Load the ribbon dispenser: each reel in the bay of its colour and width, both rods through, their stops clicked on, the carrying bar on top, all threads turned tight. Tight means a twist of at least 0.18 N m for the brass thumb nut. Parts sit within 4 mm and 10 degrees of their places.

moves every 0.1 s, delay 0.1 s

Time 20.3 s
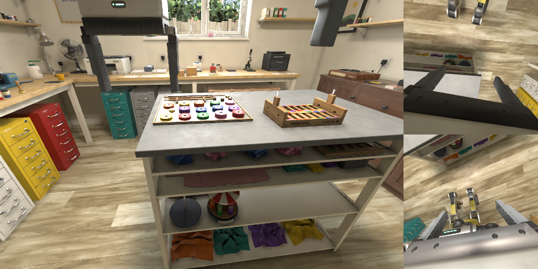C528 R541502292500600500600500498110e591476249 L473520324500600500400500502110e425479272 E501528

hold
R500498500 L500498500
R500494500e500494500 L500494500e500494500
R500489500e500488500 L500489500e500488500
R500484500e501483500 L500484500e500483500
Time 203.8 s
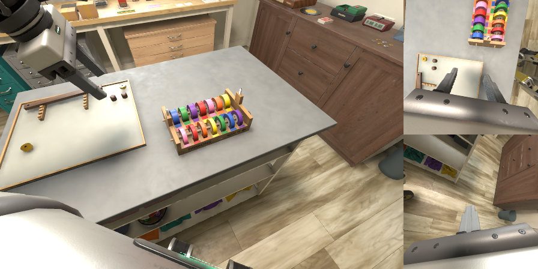C552 R656581244494578562553450568000e604545164 L444558329522594525532517407055e377530275 E518552

L485532545487498525500
L485534547486498527494
L485534547487498525500e551475555
L485532545488498524494e556486550
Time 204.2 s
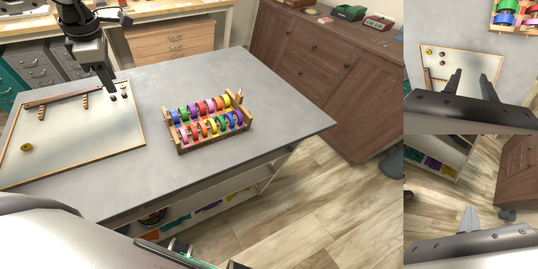C552 R656581244494578562553450568000e604545164 L437574351487599505529509405043e396514301 E518552

L486529542489499523500e560499546
L488526537491499520494e555515538
L490523532493499516500e549525530
L491522528493499515496
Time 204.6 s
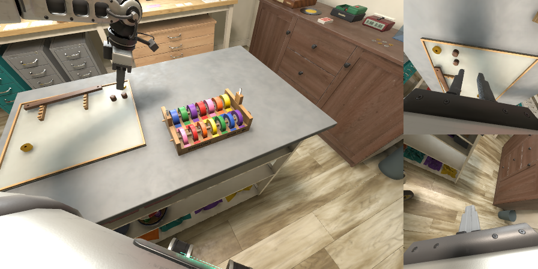C552 R656581244494578562553450568000e604545164 L432587368456589488530502405031e420518318 E518552

L493521524495500511500
L496521520498500505500
L497516513
L499507505
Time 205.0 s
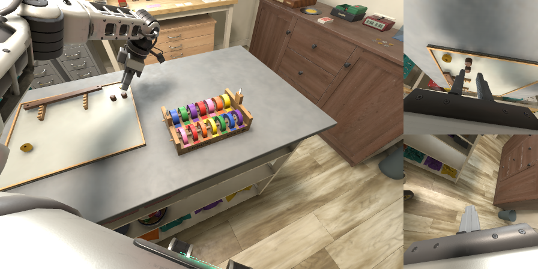C552 R656581244494578562553450568000e604545164 L429596378445582482531500405027e435529324 E518552

hold
hold
L500500501
hold
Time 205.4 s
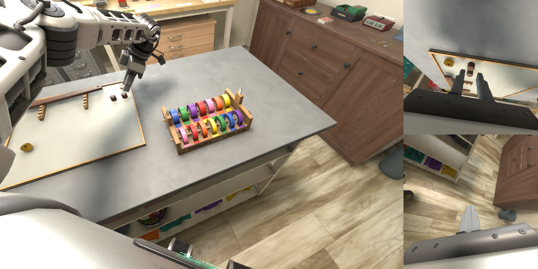C552 R656581244494578562553450568000e604545164 L429597379445582483530500405027e436529324 E518552

hold
hold
L494505498
L489510497
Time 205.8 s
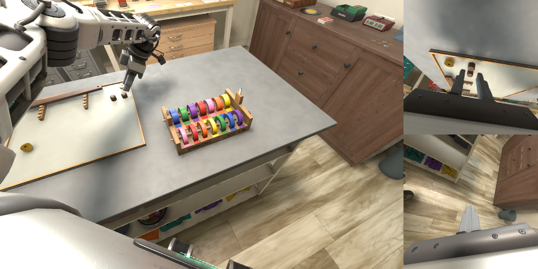C552 R656581244494578562553450568000e604545164 L429597379446582483530500405027e436529324 E518552

L490513497
L494513498
L497512499
L499511499
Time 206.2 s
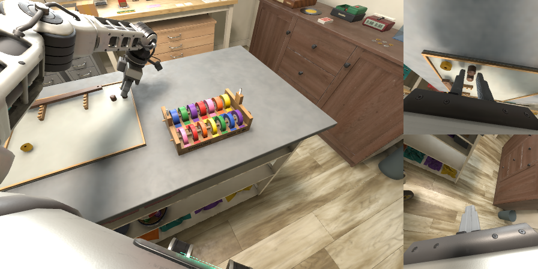C552 R656581244494578562553450568000e604545164 L425602378446582483530500405027e433532323 E518552

L500507500
hold
hold
L500500500500500500473
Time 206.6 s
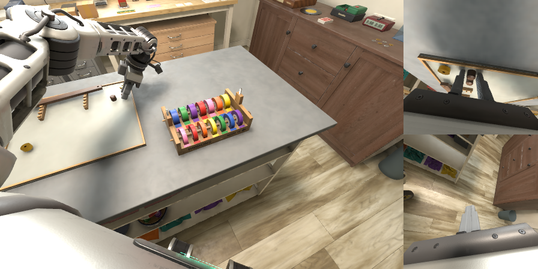C552 R656581244494578562553450568000e604545164 L425605378445582483530500405027e434533323 E518552

hold
hold
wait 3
R489502512501498500500 L502490500501500496500
R477503525501495500500 L504481498504500490500
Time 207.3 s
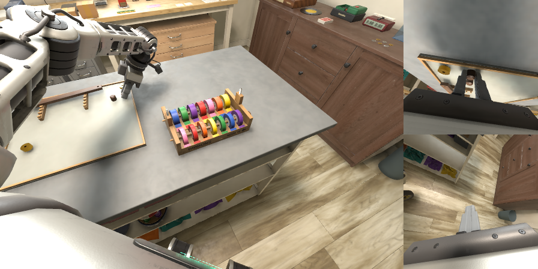C552 R655581245494578562553450568000e604545164 L425604377446582483530500405019e432532323 E518552

R469503533502491500500e506500506 L509483491507499481500
R465504538502488499500e510502511 L516489483509498474500
R463504541503487499500 L523493474510498471500
R462505541503488500500 L529496465511498469500
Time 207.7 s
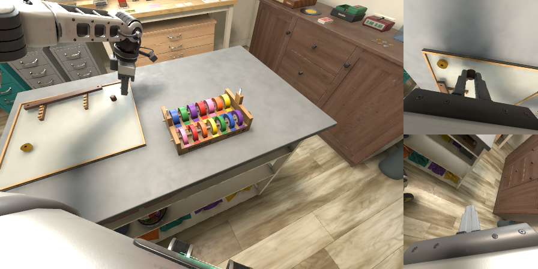C552 R641583260485577563542447574000e608545168 L430598372474596493532502405019e409523313 E518552

R461506542502489500500e517493518 L534498458511498468500
R459506543502489500500e520492524 L537500455511498467500
R459505544502490500500e522487529 L538502455511498467500
R460505544502491500500e523483534 L538504455511499467500
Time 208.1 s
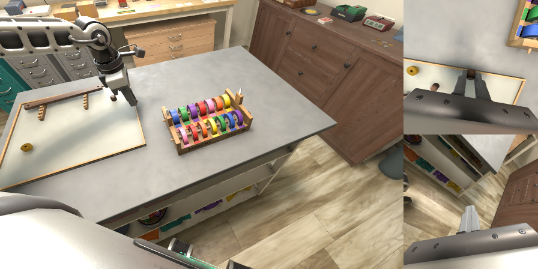C552 R623585279474575562528445578000e617540178 L446597354522597511536503407019e386527292 E518552

R460505544502491500500e523478540 L536505461512499466500
R459506544502491500500 L533505469512499466500
R462506542502492500500 L524504480510499471500
R465505538502492500500 L514503491507498479500
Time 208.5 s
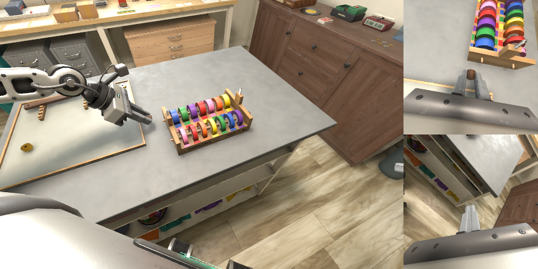C552 R604588299466573559517443580000e626531198 L461599338565571527538501408019e378532276 E518552

R466505537502493499500e509488549 L507503498505498487500
R464506540502493499500e505491554 L502502501503499494500
R461505543502491500500
R459505543502491500500
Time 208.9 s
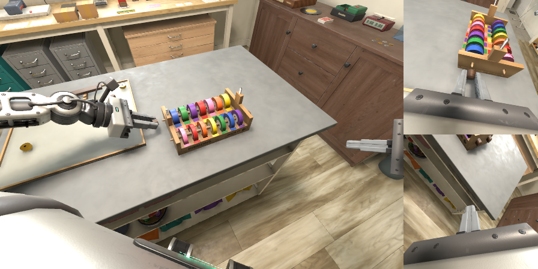C552 R588590316459572557507441580000e628526223 L464599338575557533540500408019e378532275 E518552

R459506543502491500500
R460506543502491500500
R460506543503491500500
R459506543503490499500
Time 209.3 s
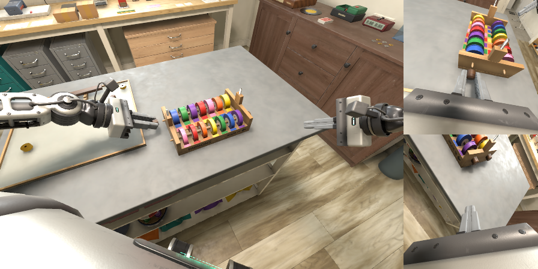C552 R570593335451570552495438579000e621528248 L464599338575557533540500408019e378532275 E518552

R459506543503490499500
R459506543503489500500
R459507542503488500500
R459507541503486499500
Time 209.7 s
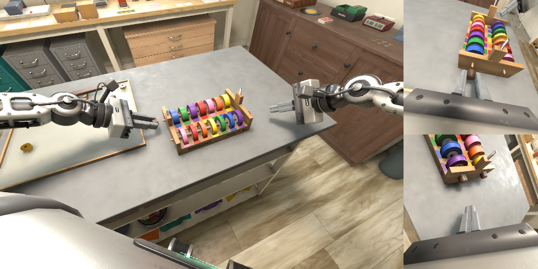C552 R553596352444569547484436575000e611534263 L464599338575558533540500408019e378532275 E518552

R460507537503486499500
R468507527502491500500
R479505516
R491502508 L500500499
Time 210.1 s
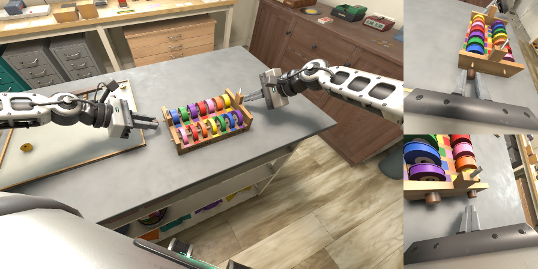C552 R534599368436567538470433568000e589545280 L464599337575557533540500408019e378532275 E518552

R498500503
hold
hold
hold
hold
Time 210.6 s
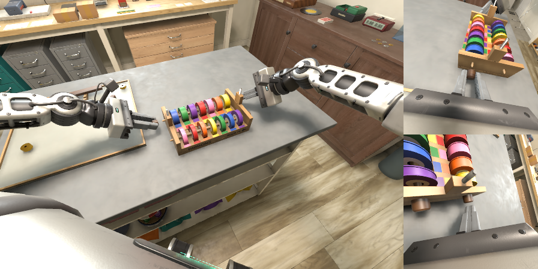C552 R533600369437567538470433568000e588545281 L464599337575557533540500408019e378532275 E518552

R501500500
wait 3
R497500499 L501500501
R494500498 L503499501
R495500498 L505499502500500499500
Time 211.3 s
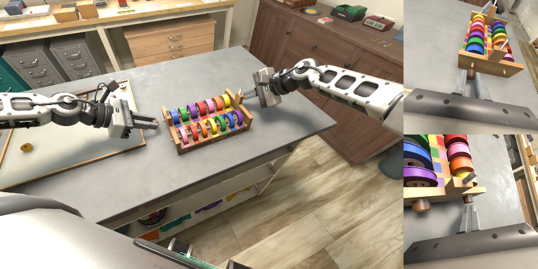C552 R532600369437567538470433568000e588545281 L464599338575557533540500408019e378532275 E518552

L508500503
L509501504
L509500504
hold
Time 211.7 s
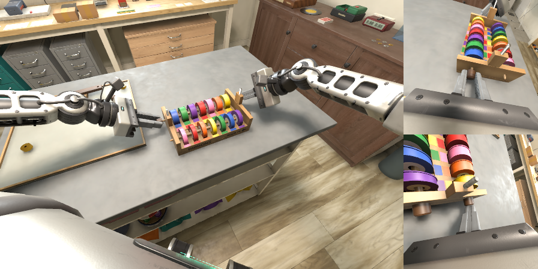C552 R531600368437567538470433568000e588544281 L468599339575557533540500408019e379532280 E518552

hold
L500500500
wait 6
L500500500500500500510
L500500500500500500508
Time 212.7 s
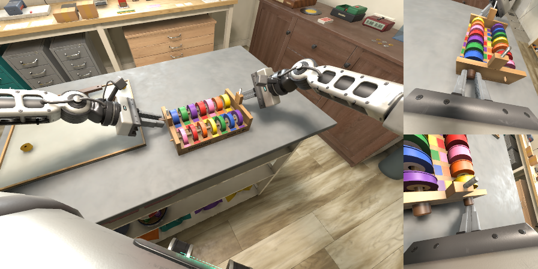C552 R531600368437567538470433568000e588544281 L468599339575557533540500408019e379532280 E518552

hold
hold
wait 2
L497500499
L492501497
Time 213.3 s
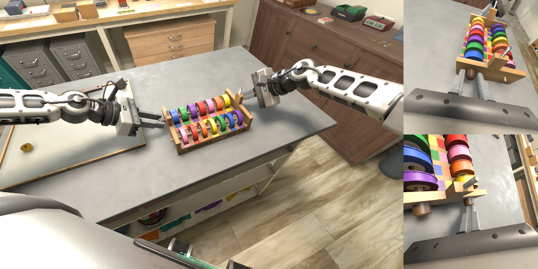C552 R531600368437567538470433568000e588544281 L468599339575557533540500408027e379532279 E518552

L489501495
L488501494
L491501496
L496500498
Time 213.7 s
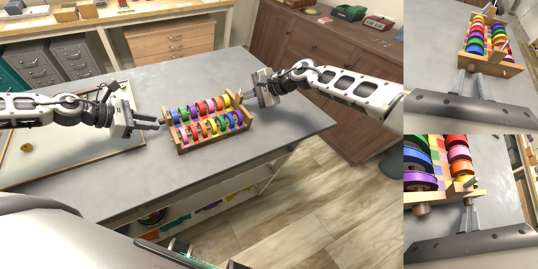C552 R531600368437567538470433568000e588544281 L463600337575557533540500408027e377532275 E518552

L499500500
hold
L500500500500500500473
hold
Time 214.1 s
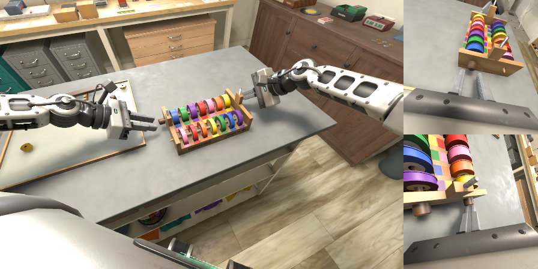C552 R531600368437567538470433568000e588544281 L463600337575557533540500408025e377532275 E518552

hold
hold
hold
L501501501
L503502502
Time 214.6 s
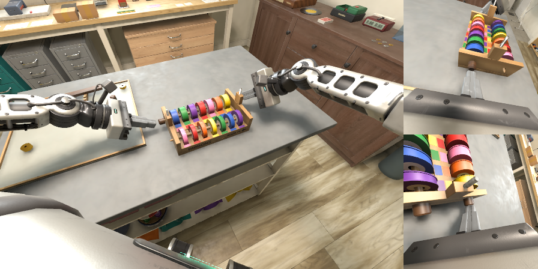C552 R531600368437567538470433568000e588544281 L463600337575557533540500408000e377532275 E518552

L503503502
R499500500 L503502501
R498500499 L505501502
R496500499500499500500 L507500503
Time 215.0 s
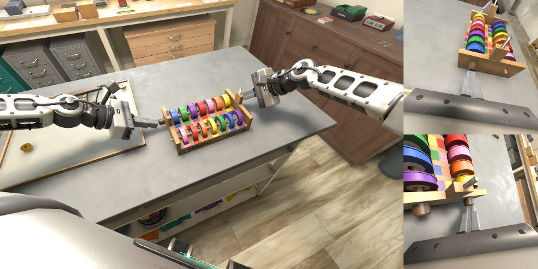C552 R531600368437567539470433568000e588544281 L465601338575557533540500408000e378532277 E518552

R494501498499498501500 L507500503
R491501497499498502500 L507500503501500499500
R490501496499497502500 L509499503
R488500495499497502500 L510498503
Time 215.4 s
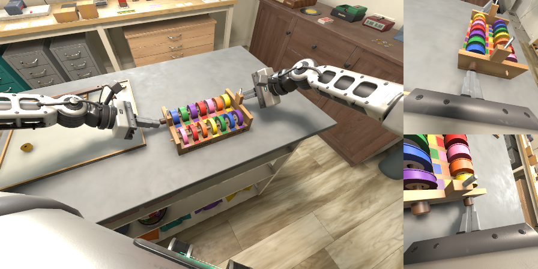C552 R532600369437567538470433568000e588545281 L465602339575557533541500409000e379532278 E518552

L510498503
R489501495
R492501496499498501500 L506497501
R495501498500499500500 L502496499501501499527
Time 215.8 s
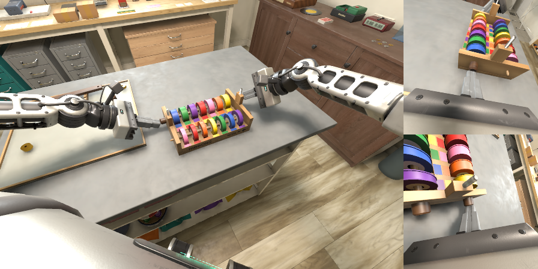C552 R532600368437567538470433568000e588545281 L465601339575557533541500409000e379532278 E518552

R496500499 L499497497500500500500
R498500499500500500500 L496498497
L495499498500500500500
hold
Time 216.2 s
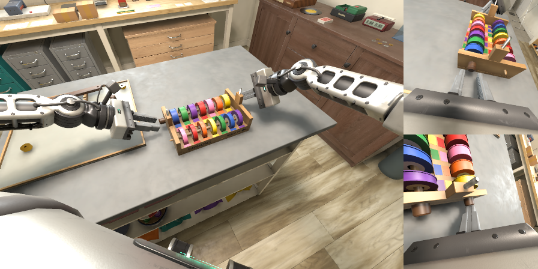C552 R531600368437567539470433568000e588544281 L464600338575557533541500409027e378532276 E518552

hold
hold
L497499499498501504500
L493498500496501509500
L491498501496500511500
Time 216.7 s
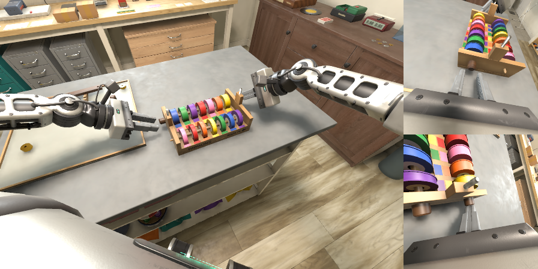C552 R531600368437567539470433568000e588544281 L463600337573561531539500408027e378532275 E518552

L484497506494501517500
L473495515491502526500
L464494527489501531500
L460494535488501532500
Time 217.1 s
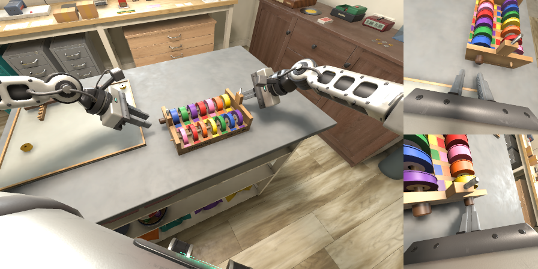C552 R531600368437567539470433568000e588544281 L454598342550584522537502407027e380531281 E518552

L459494539488501532500
L460495541488502531500e534486547
L461496541488502531500
L462497541489502532500
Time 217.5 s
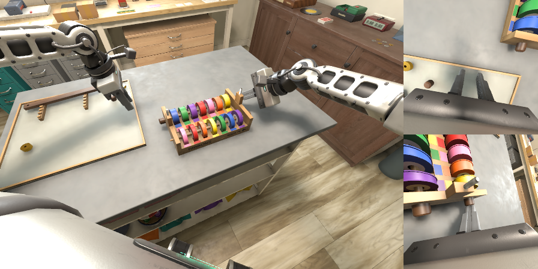C552 R531599368437567539470433568000e588544281 L435596359506600504535502406027e394525302 E518552

L467500535488503532500
L472502528488503532500
L480503519490502528500
L489504510492502521500
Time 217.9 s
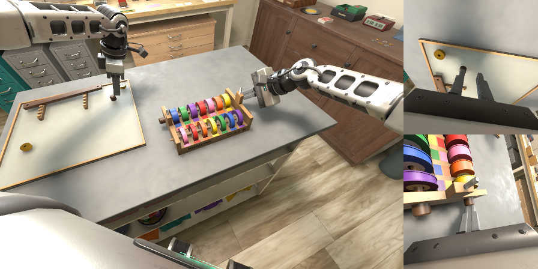C552 R531599368437567539470433568000e588544281 L423595372464593489532501405027e412525315 E518552

L495504503495501513500
hold
L500501500500501501500
hold
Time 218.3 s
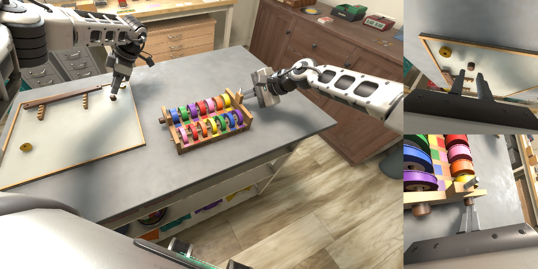C552 R531599368437567539470433568000e588544281 L420596375446582482531499405027e424529321 E518552

hold
L498500500
L494505499
L490510497
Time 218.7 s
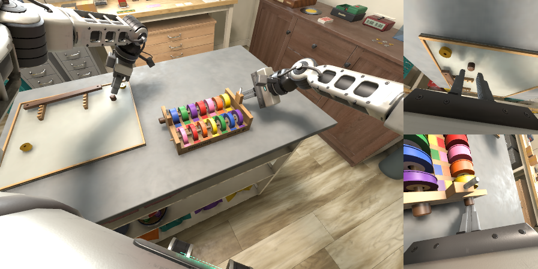C552 R531599368437567539470433568000e588544281 L419597375445582483530500405027e424529321 E518552

L490513497
L493513498
L497512499
L499511499
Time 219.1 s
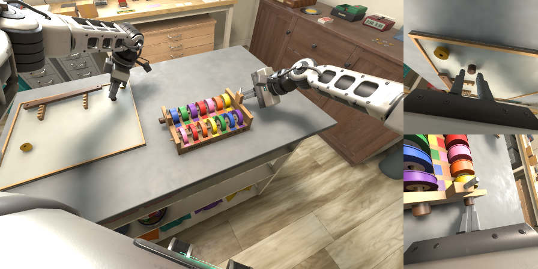C552 R531599368437567539470433568000e588544281 L416601374445582482530499405027e422531320 E518552

hold
L500502500
L500500501501500500473
L500500500
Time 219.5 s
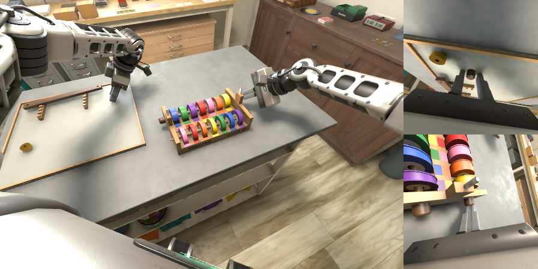C552 R531599368437567539470433568000e588544281 L415604374445582483530500405026e423532320 E518552

hold
hold
L500500500
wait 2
R512495496 L502488497
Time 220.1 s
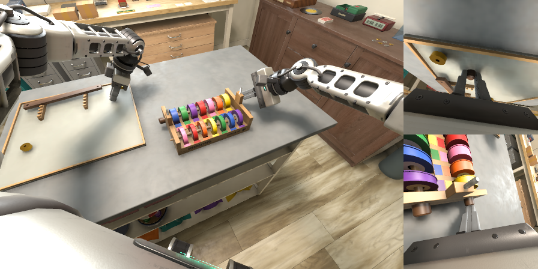C552 R531599368437567539470433568000e588544281 L416604374445582483530500405019e422532320 E518552

R524491489 L506477493500500498500
R529493474 L515481484504499487500
R524500459 L524491475509498475500
R511504461 L532495466511498469500
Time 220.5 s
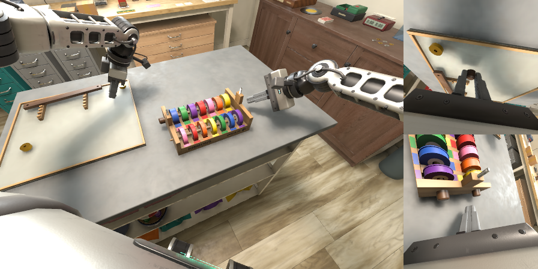C552 R542597357437567539470433568000e603541271 L422597367462592489531501405019e408525313 E518552

R498506473 L539497460511498468500
R495506487 L541499457511498469500e453504455
R498503496 L542500456510498470500e460506454
L543501455510498471500
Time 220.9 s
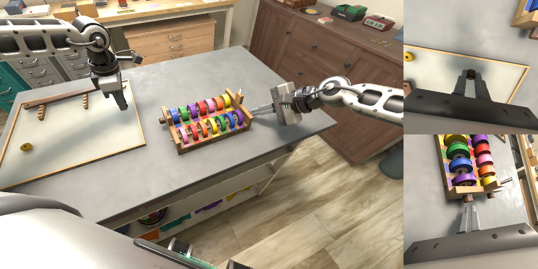C552 R541600350437567539470433568000e607540267 L437597351502600504534503406019e391526299 E518552

R500500500 L543502455510498471500
L543502457510498470500
L543503458511498469500
R500500500 L541503461512499467500
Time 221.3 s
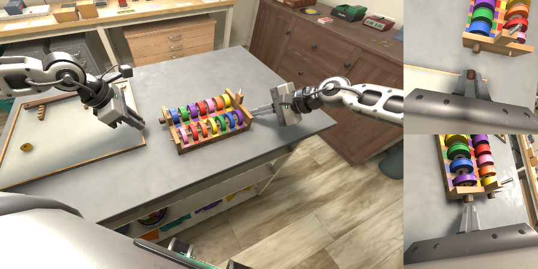C552 R541600350437567539470433568000e607540267 L458598330549585522538502408019e377531274 E518552

L537501466512499467500
L528502477509498476500
L519505486505499487500
L511505492501500494500
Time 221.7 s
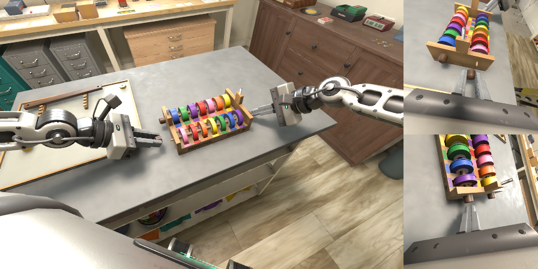C552 R541599350437567539470433568000e607540267 L470598320573560533541501409019e375532268 E518552

L504502497
hold
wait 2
L500500500
hold
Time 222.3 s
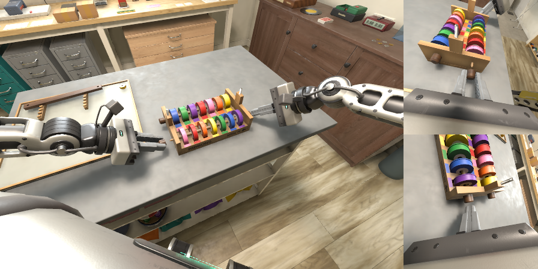C552 R541600350437567539470433568000e607540267 L472599318575557533541500409019e376532270 E518552

hold
hold
R497500499 L501500501
R495500498 L503500502
R496500498 L505501502500500499500
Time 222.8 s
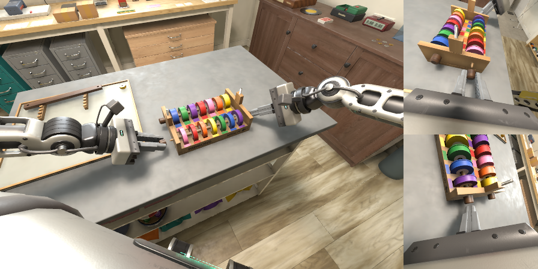C552 R540600349437567539470433568000e607540267 L473599319575557533541500409019e376533271 E518552

L508501503
L509500504
L508499504
L505500502
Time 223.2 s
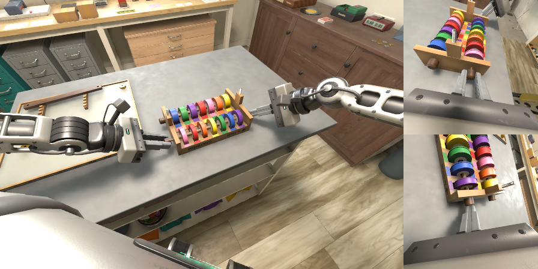C552 R540600349437567539470433568000e607540267 L476599320575557533540500409019e378533275 E518552

L502500501
hold
hold
L500500500500500500510
L500500500500500500508
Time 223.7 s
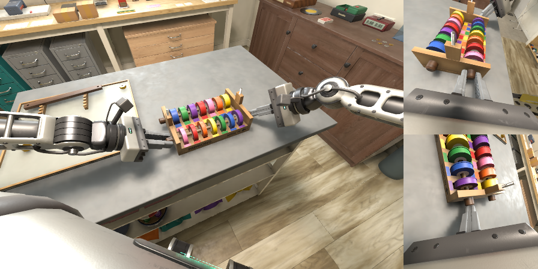C552 R540600349437567539470433568000e607540267 L477599320575557533541499409019e378533276 E518552

hold
hold
hold
hold
L497500499
